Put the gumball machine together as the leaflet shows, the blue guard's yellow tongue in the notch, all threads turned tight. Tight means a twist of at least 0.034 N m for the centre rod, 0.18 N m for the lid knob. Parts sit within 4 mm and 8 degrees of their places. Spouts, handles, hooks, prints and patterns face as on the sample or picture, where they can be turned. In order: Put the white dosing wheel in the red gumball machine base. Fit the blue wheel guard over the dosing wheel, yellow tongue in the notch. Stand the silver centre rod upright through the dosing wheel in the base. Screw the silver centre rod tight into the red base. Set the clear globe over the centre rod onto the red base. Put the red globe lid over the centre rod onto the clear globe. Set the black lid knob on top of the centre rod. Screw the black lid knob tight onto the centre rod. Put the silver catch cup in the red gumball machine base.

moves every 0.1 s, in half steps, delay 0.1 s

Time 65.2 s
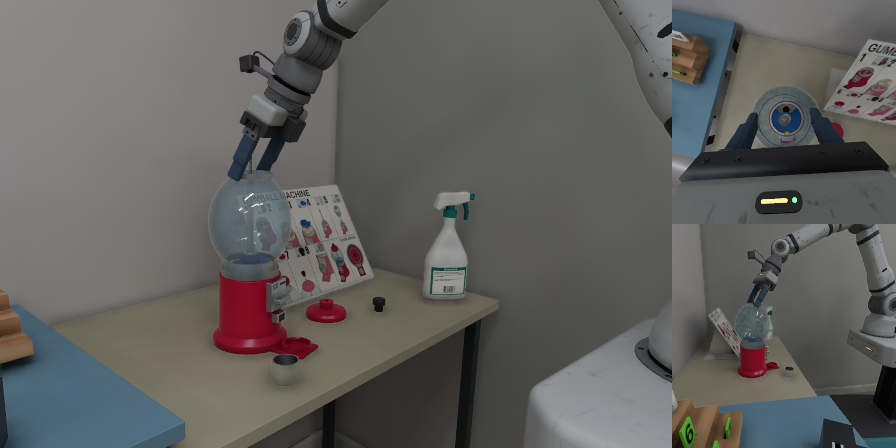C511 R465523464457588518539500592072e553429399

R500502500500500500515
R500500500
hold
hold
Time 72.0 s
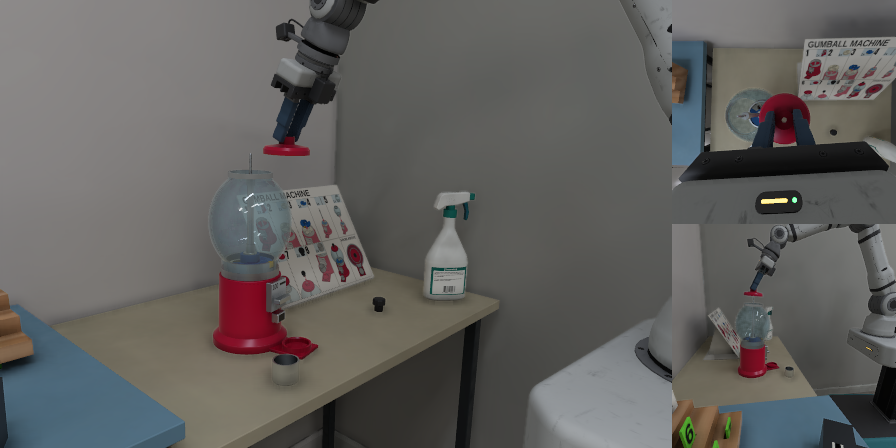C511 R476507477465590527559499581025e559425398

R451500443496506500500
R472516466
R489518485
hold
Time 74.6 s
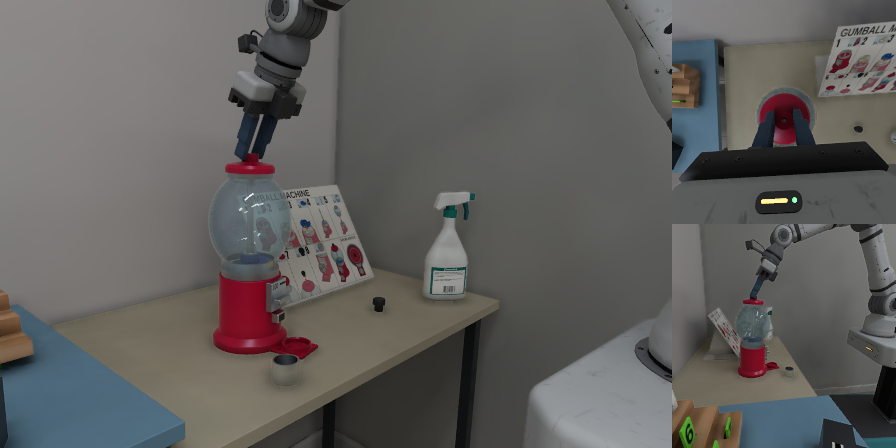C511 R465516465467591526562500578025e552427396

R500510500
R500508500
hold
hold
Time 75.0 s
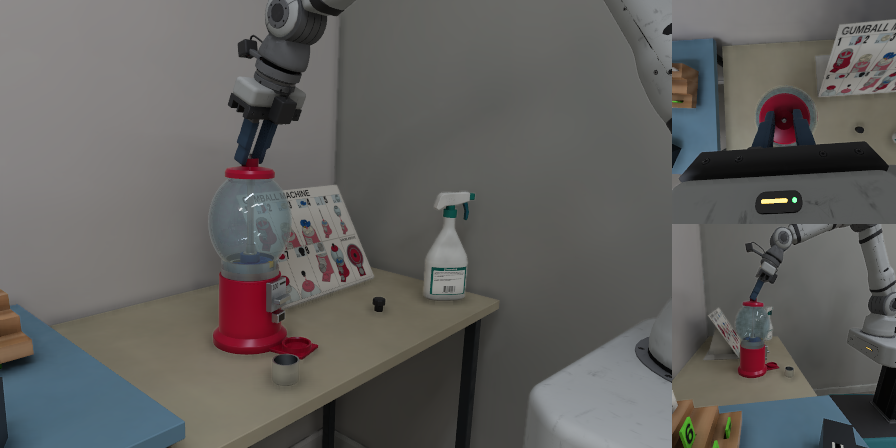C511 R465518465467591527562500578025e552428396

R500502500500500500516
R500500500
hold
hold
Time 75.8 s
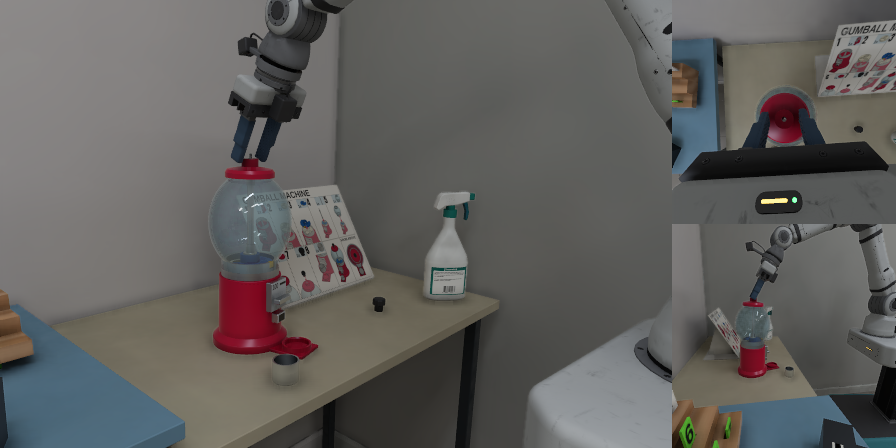C511 R465515464467591527562500578045e552427396

R542466506498494496500
R567488523497480490500
R590512539495466484500
R603538551493452478500
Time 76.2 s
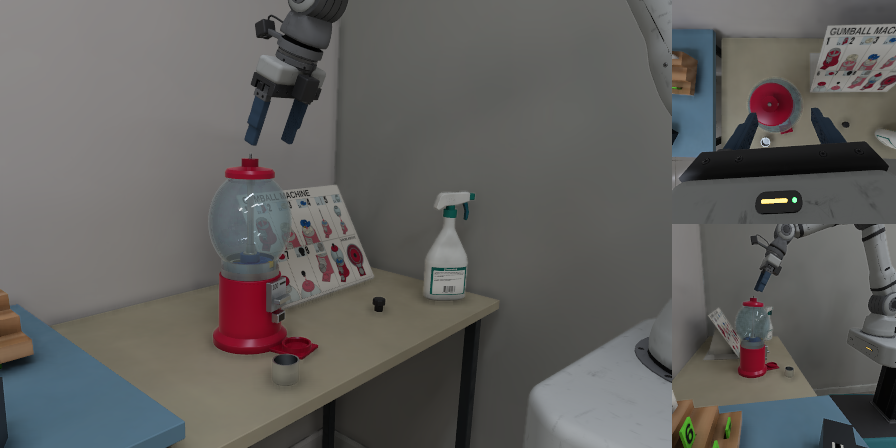C511 R476510467469592523555498583075e558424394

R605558560493446474500
R599576563493442474500
R589590565493442474500
R577602564495444476500
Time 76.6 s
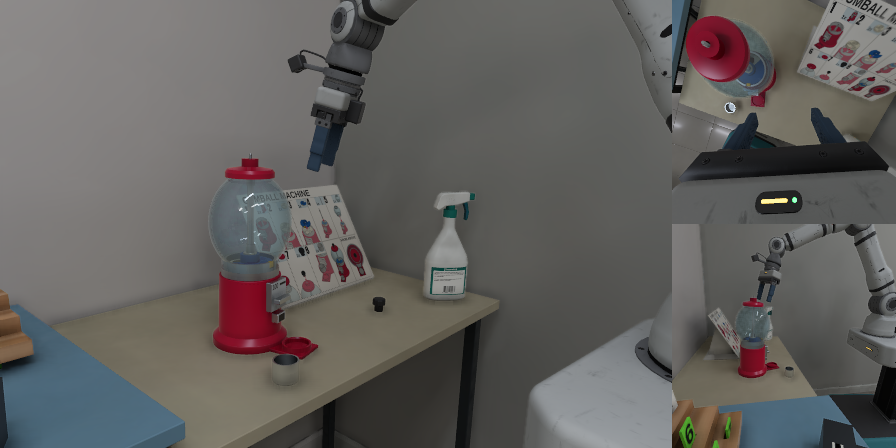C511 R496522479479598508520497598075e561427404

R569608564497446478500
R565612561499446482500
R563614559501448484500
R563614557503450486500
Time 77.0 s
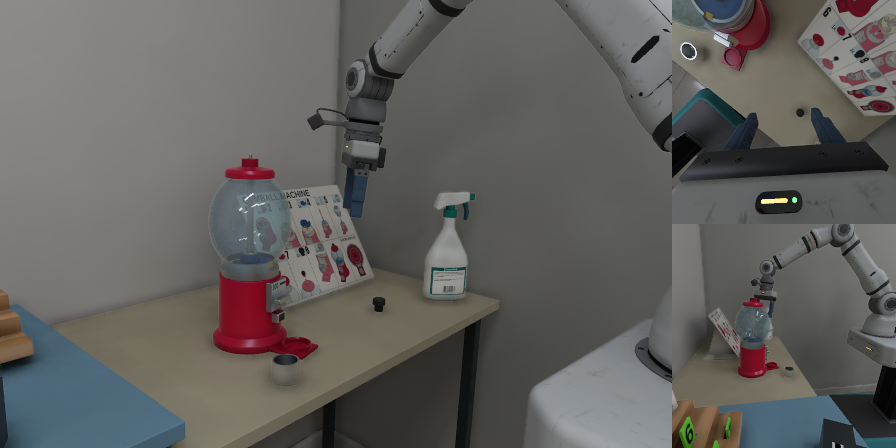C511 R510544491492600499482499598075e558438420

R561612553503452490500
R556606545502460492500
R546598536504470494500
R529574522504484496500
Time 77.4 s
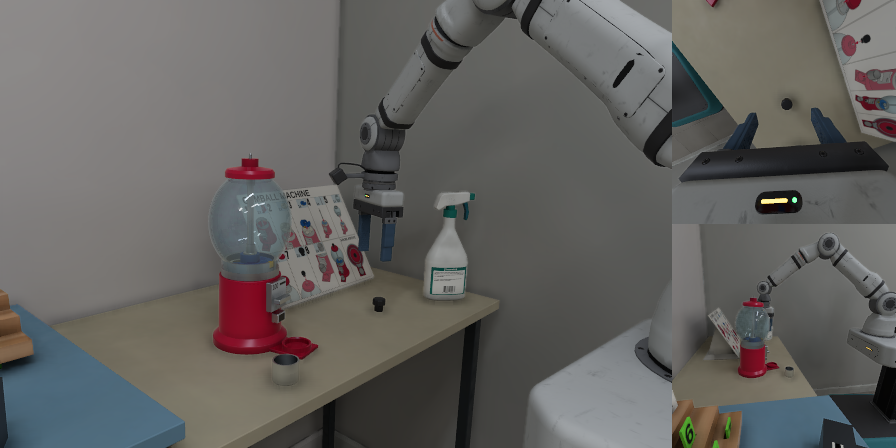C511 R522567501499600499453501588075e557451433

R516552509502494498500
R504526502
hold
hold
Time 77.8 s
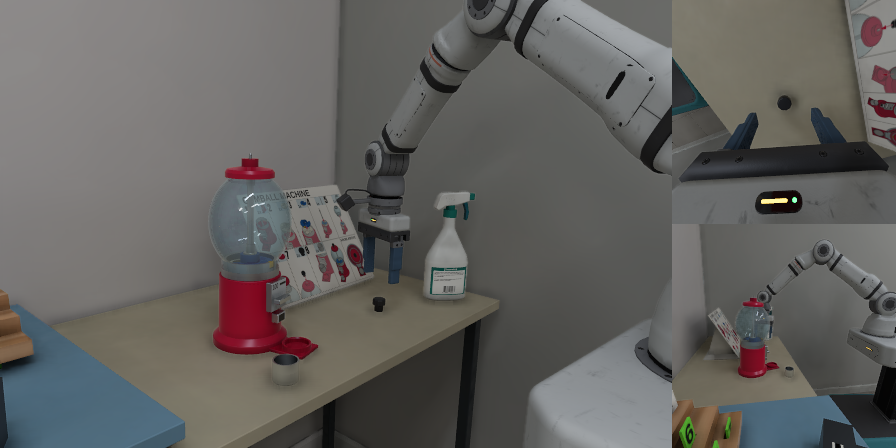C511 R525576503500600500448500586075e557458438

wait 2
R500520500500500500466
R500542498
R500560498
R498558500
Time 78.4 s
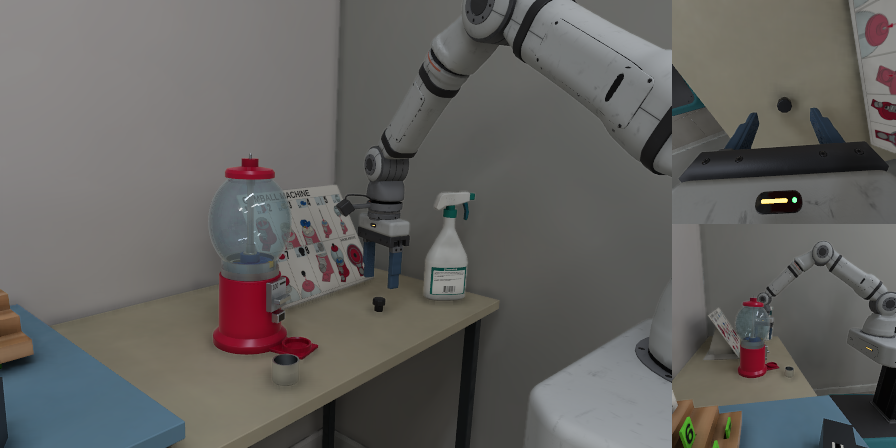C511 R525580503500600500448500586068e556460440

R500550500
R500538500
R500518500
R500506500
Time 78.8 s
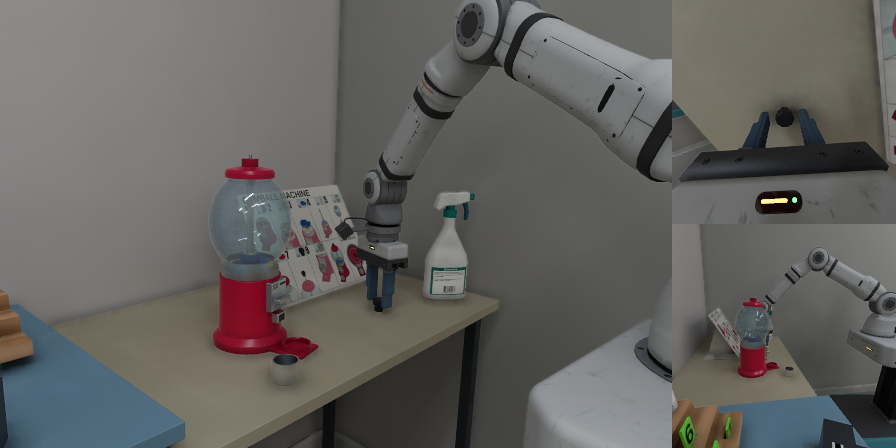C511 R525590503500600500448500586041e554466443

hold
hold
R500498500500500500476
hold
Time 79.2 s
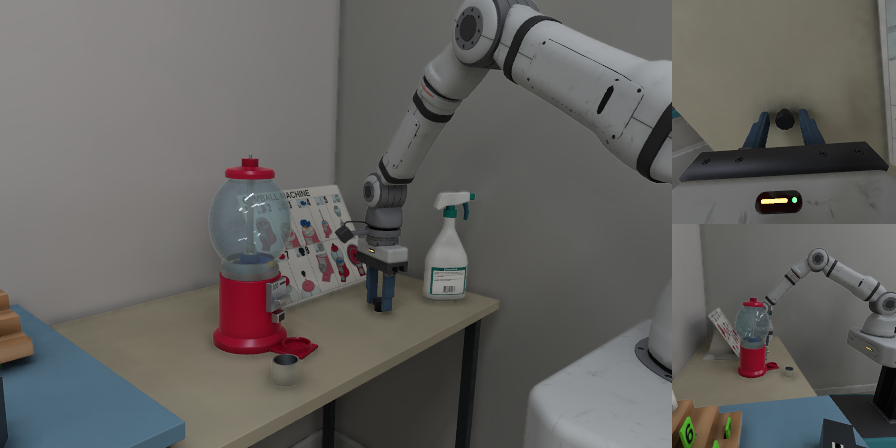C511 R525591503500600500448500586041e554467443

hold
hold
R500500500
hold
R500490500500500500492
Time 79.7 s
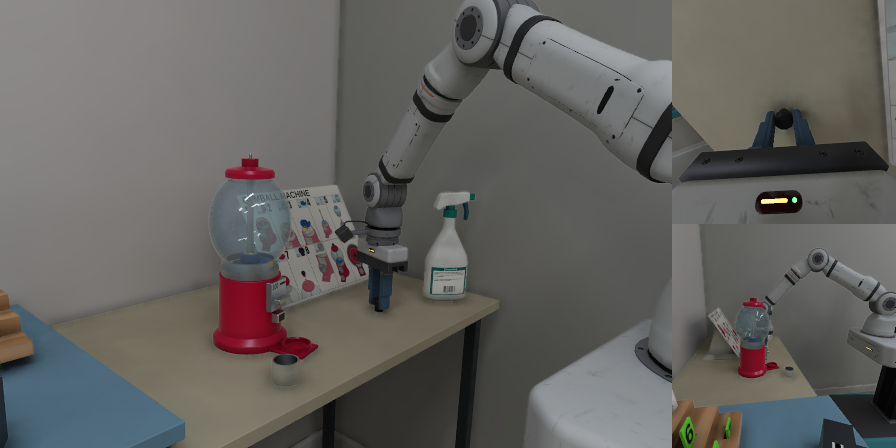C511 R525591503500600500448500586024e554467443

R500472500
R492444496500496500500
R483420487500488500500
R469400476500474500500
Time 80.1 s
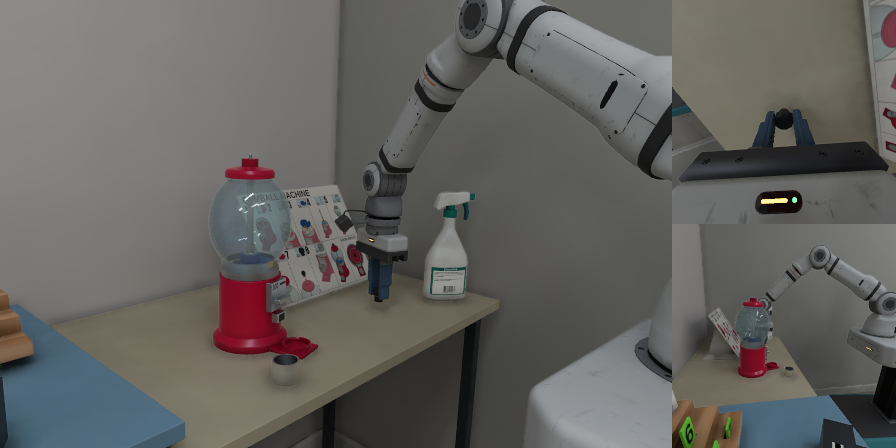C511 R524584502500600500447500585024e555464441

R458390466498458498500
R450386461498448498500
R448384459498444498500
R450384457498442498500
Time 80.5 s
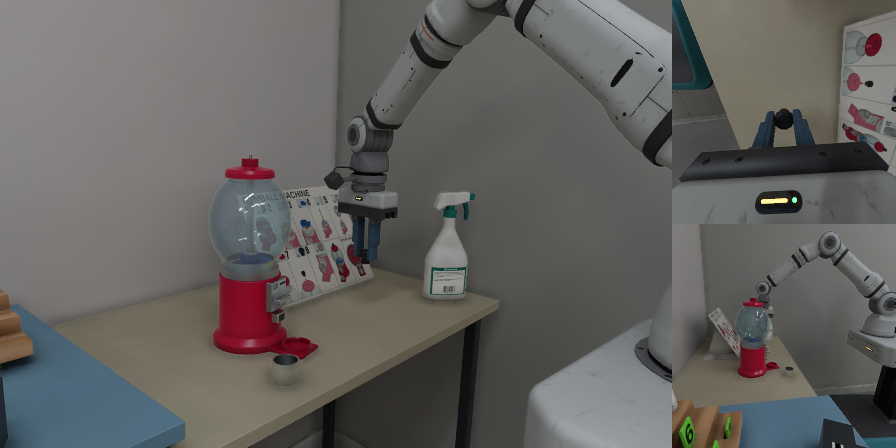C511 R515562496501600500424501565024e554451432

R452384457498440498500
R450386455498438500500
R448388455498438500500
R440392451500436500500
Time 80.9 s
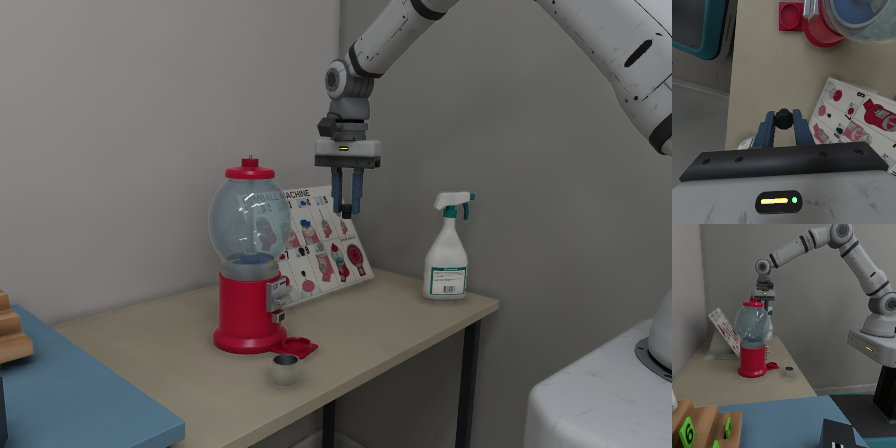C511 R505539487502600500404502528024e553441420

R433400446500434500500
R423410442498434502500
R417418442498434502500
R413428441498436502500
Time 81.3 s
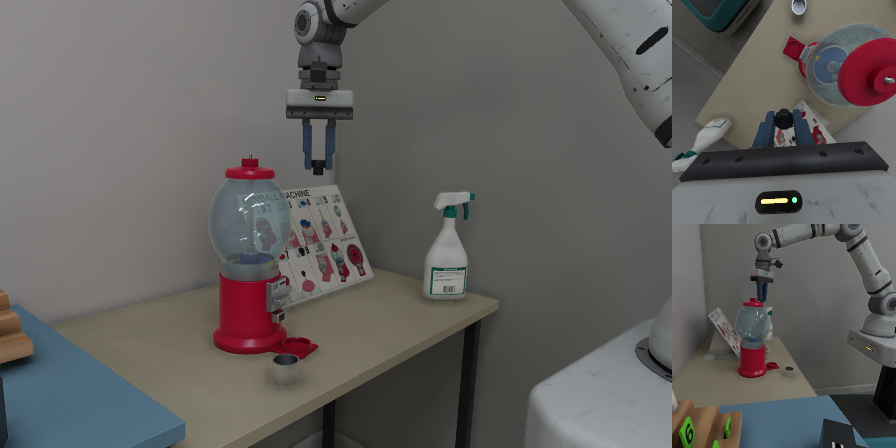C511 R491519477502600500401502483024e551436411

R411438441500438502500
R417454446500448502500
R426468452500462502500
R446488465498478502500
